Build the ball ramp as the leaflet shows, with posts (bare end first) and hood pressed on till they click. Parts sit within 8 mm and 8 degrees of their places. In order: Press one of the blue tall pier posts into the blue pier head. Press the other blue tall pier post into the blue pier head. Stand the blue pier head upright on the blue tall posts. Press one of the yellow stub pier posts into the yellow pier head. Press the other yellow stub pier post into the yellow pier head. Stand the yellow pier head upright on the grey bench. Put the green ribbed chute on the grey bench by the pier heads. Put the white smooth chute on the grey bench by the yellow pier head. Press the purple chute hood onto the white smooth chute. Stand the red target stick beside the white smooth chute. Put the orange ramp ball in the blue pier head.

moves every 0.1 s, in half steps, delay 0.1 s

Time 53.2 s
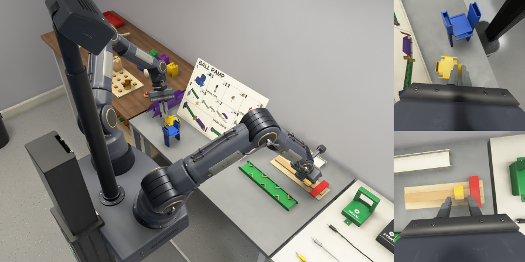C545 R607790477535589529564500423039e539679435 L457788565514585448404500473006e405681565

L498502504506500501500
L498502499516500504500
L501502494522500505500
L501504494520500506500
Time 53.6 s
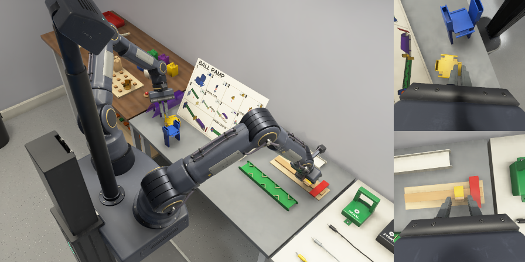C545 R607790477536589529564500423039e539679435 L457789566513588454404500473006e406679564

L501506494518500505500
L498508495512500504500
L499508497
L498510499
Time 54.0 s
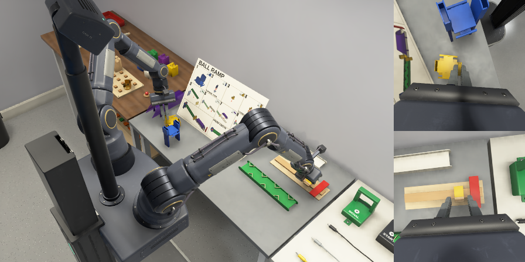C545 R607790477535589529564500423039e539679435 L458791565510593465404500473006e409675561

L498512499
L498498499
hold
hold
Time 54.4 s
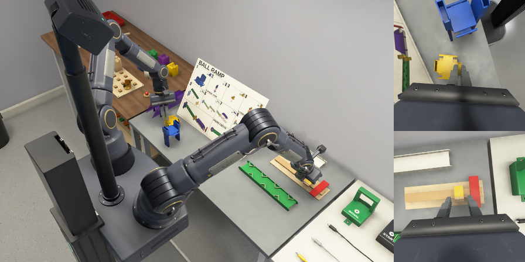C545 R607790477536589529564500423039e540679436 L458791565509593466404500473006e409675561

hold
hold
hold
R501522503
R503544506
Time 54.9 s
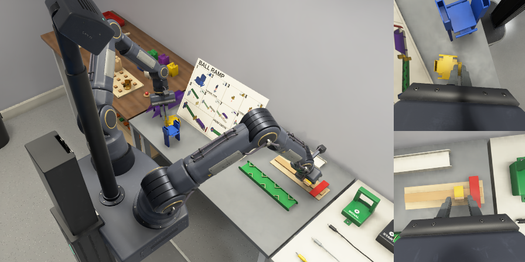C545 R607790477535589529564500423039e539679435 L458791565509593466404500473006e409675561

R504540505
R501522503500498500461 L498500499500500500514
R498508499
hold
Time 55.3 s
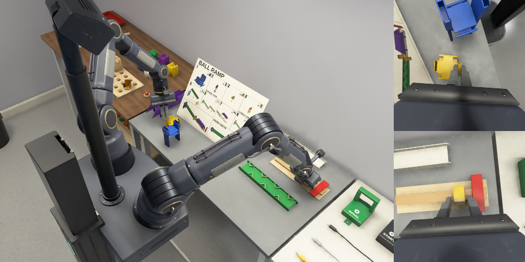C545 R608798478535589530564500423039e542685437 L458791565509593465404500473006e409675561

hold
hold
hold
R498494499 L501494498
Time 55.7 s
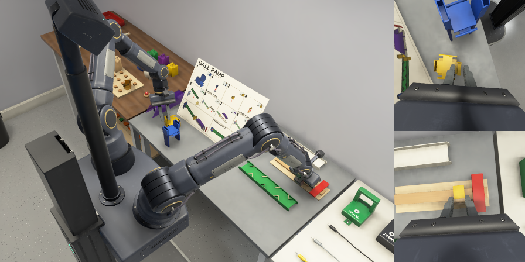C545 R607798478535589530564500423027e543686437 L458791565509593465404499473020e409675561

R498478499 L501470498500498500500
R490460497501500498500 L506442497500496500500
R459450501507496495500 L529422488495486504500
R426450509515492492500 L559412479488474510500
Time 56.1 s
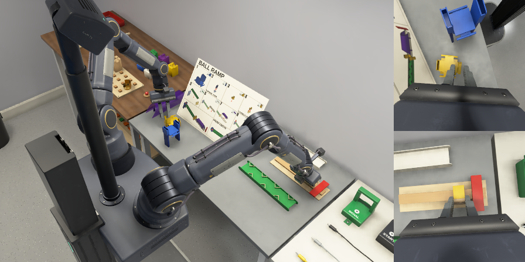C545 R607794478536589530564500423027e541682436 L458785565510593466404499471020e408671558

R404460515520488488500 L584422469485464515500
R390468526524484485500 L603434463483456516500
R390470538526482484500e509502414 L610444462482452518500
R391466549529482483500 L612448463482450518500
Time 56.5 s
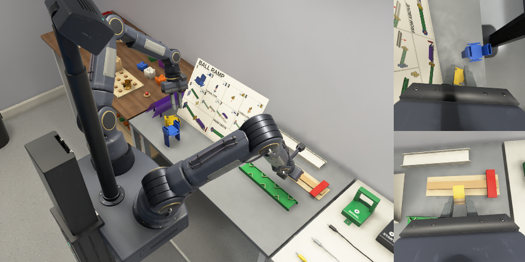C545 R587785482540580544571504429027e538673420 L476768559511591459416486448020e416666553

R397464559530482482500 L612452463480450517500e559514495
R400464565531482480500 L612452463480450517500e559516495
R398464571533480481500 L614450463482450518500e565516489
R398464571533480481500 L612450463482450518500
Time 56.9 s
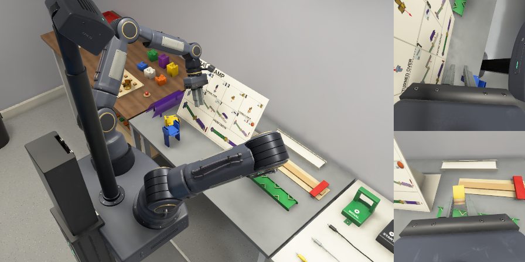C545 R564778494543562566580507441027e542677410 L501757551516586451444467424020e430668551

R401464568532482483500 L593458469484456514500
R398462571533480481500e526562550 L576466474487464511500
R402462575531480480500 L541480486493480505500
R410464582531480480500 L511494497497494501500
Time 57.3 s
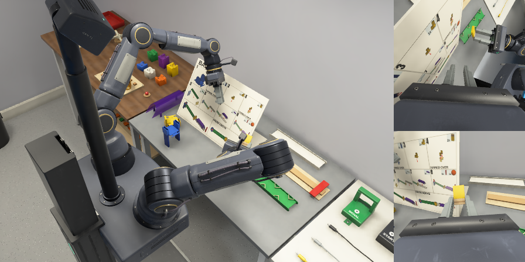C545 R542769509539538584589508455027e547689417 L522748544522582447475452416020e442671547

R422462593533482481500
R439464595530482482500e500556579
R454470580524484485500e494538564
R471480555517490489500e497526541
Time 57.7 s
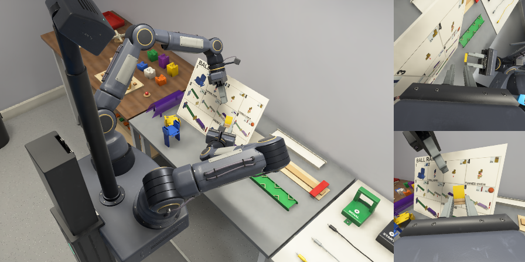C545 R525761529530512595595503469027e550702433 L524747544523581446478451416020e443671547

R486490527
hold
hold
hold
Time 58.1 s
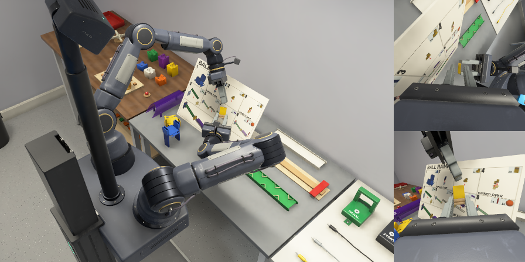C545 R521759537526503596596500474027e549706439 L524747544523581446478451416020e443671547

L494518486502502501500
L491538475503502499500
L491536475
R498498499 L494520486500500500480
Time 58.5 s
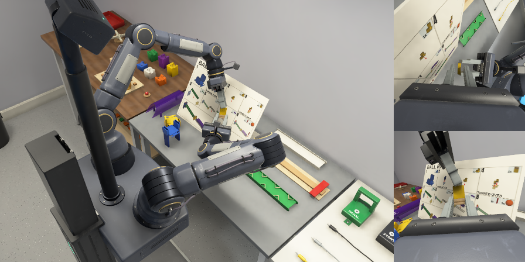C545 R522759537526504596596500474027e549706439 L523753541523582447477452416020e443671547

L497506494
L497500496
hold
hold
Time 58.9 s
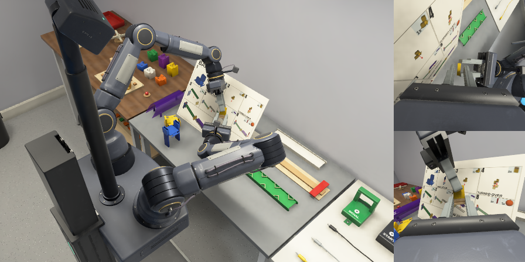C545 R522759537526504596596500474027e549706439 L523754540523582447477451416014e443671547

hold
R500500500500498500514
R500500500500498500509
hold
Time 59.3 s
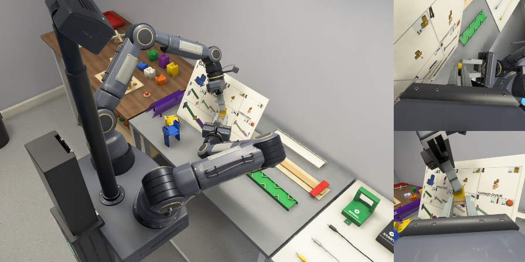C545 R522759537526503597597500474029e549706439 L523754540523582447477452415006e443671547

hold
hold
hold
R497498492
R496496455497500501500
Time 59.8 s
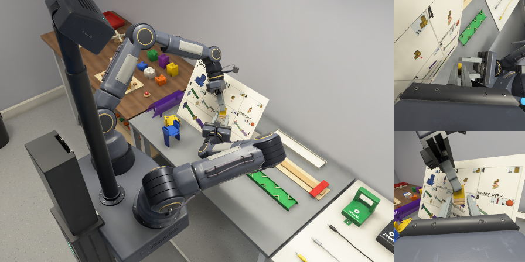C545 R522759537525504597597500475036e549706439 L523754540523582447477451416006e443671547

R500494419490500502500 L495500502503502499500
R523490408479500505500e494426420 L478508511504512493500
R548490412471500508500e477390405 L457518523506522488500
R559490418464502508500e460378400 L433528537507534481500
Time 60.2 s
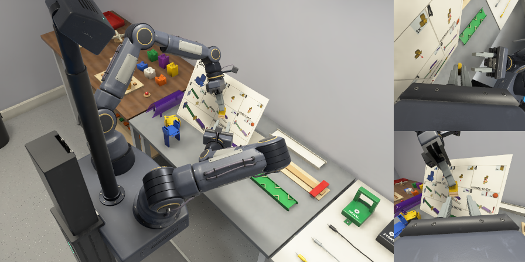C545 R524758523525512596597500474036e550697427 L521755541522582447473453416006e442671548

R557490426466502509500e450392411 L419534548509544478500
R536492453478500507500 L410538555511548474500
R510498485 L414538552511548474500
L414538552512548477500
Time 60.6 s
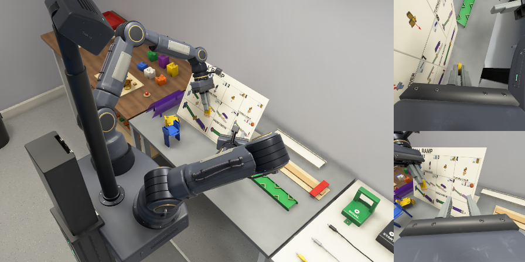C545 R535756508524535591597500474036e541676409 L504763551520582447441467426006e431673555

L412538551513548475500
L413538550511546474500e447522529
L416538549510546476500e449528528
L425544544510542480500
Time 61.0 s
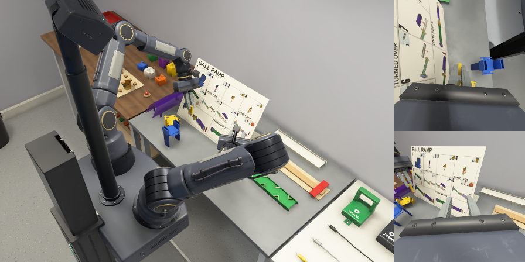C545 R535756508524535591597500474036e541675408 L485771563517584448414487451006e420677561

R498498499 L444548534508532484500
L467542519505518491500
L491528504
L499514497
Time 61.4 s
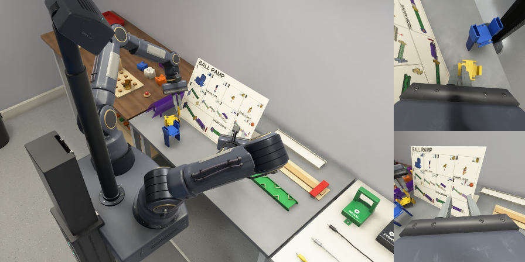C545 R535756508524535590597500474036e540675409 L473781570515585449404500473006e414683565

L499504497
hold
hold
hold
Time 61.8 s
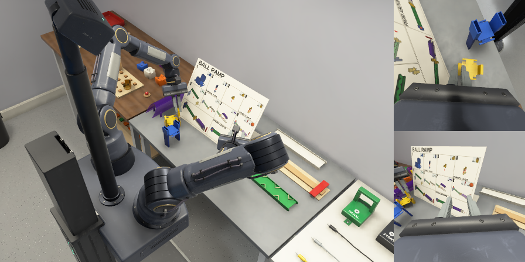C545 R535756508524535591597500474036e540675409 L473784570514585449404500473006e414684566

hold
L499498497501500498500
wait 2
L500498500
hold
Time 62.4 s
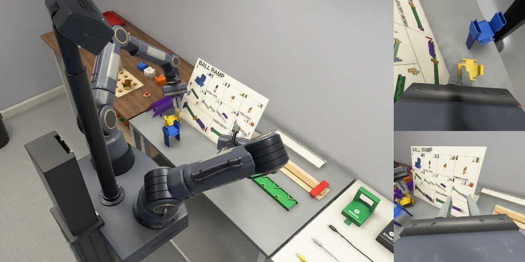C545 R535756508524535591597500474036e540675409 L473783570515585449404500473006e414684566

L498502499
L498508499499502502500
L498510499
L496508498
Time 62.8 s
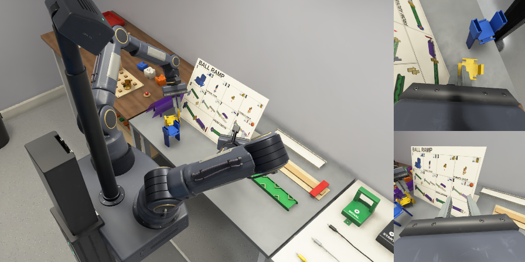C545 R535756508524535591597500474036e540675409 L473784571514585449404500473006e414685566

L495508497
L496508498
L498508499
L498510499
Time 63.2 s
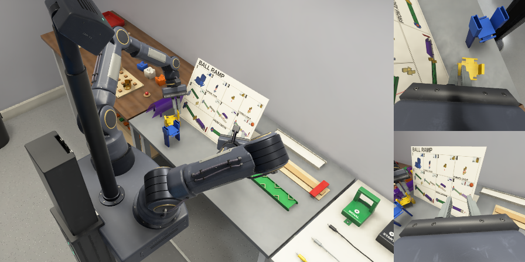C545 R535756508524535591597500474036e540675409 L472787570514585449404499474006e415686567

L497506501503500499500
L498502504504500500500
L498500499510500503500
L500502496518500505500
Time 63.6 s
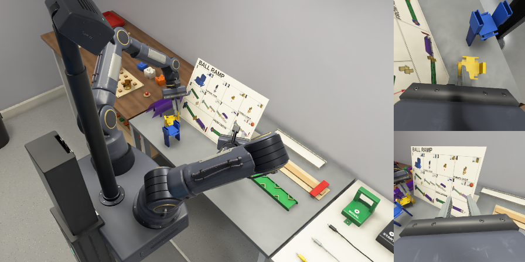C545 R535756508524535591597500474036e540675409 L472788571514585450404500474006e415687567

L501504494521500507500
L501506494520500506500
L500506496516500504500
L499508497
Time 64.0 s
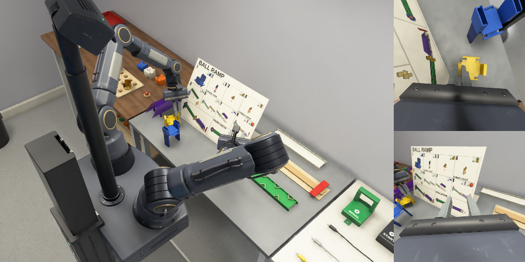C545 R535756508524535591597500474036e540675409 L472790570510592462404500474006e418681564

L497510496
L498510499
L498510499
L498498499
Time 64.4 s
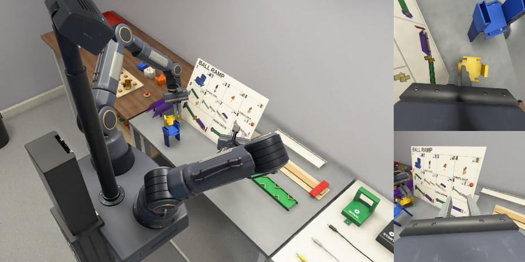C545 R535756508524535591597500474036e540675409 L472791570509593465404500474006e419680563

hold
hold
hold
hold
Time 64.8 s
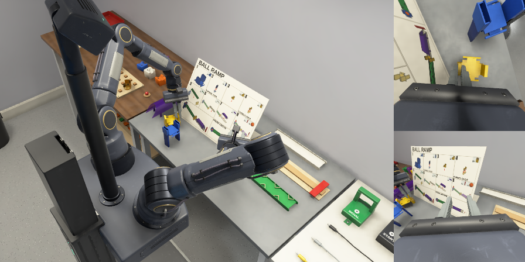C545 R535756508524535591597500474036e540676409 L472791570509593466404500474006e419680563

hold
R498498499499498502540 L499496497
R497496505491494509540 L499484497
R496494512483488516540 L501466498501500498500
R495490518473484526540e482480475 L503450499503506486500
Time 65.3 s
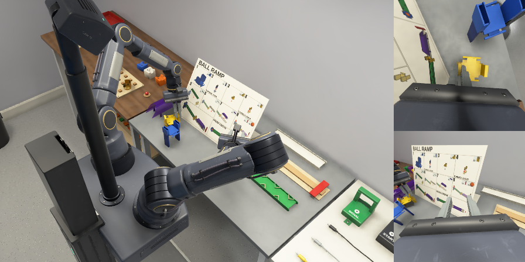C545 R535756508521538590597502476036e539674408 L472790570509593465404500474006e418679562

R495486522465480536540e492496471 L506440497503512472500
R492482523468480544531e507510483 L511440497505518460500
R490482524473480547500 L514448498507522452500
R490480528483480550500 L515454497507524447500
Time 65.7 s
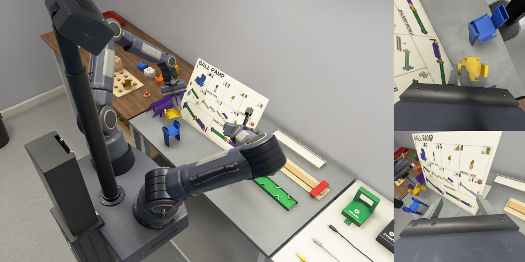C545 R534753514497560580596524486090e537672403 L474778570524591467404519482006e408673560

R489478530493482553500 L514454494505524446500
R491476529503484556500 L516452490507524447500
R492476528513484554500 L520452488508524446500
R493478526521482551500 L524452481506524445500
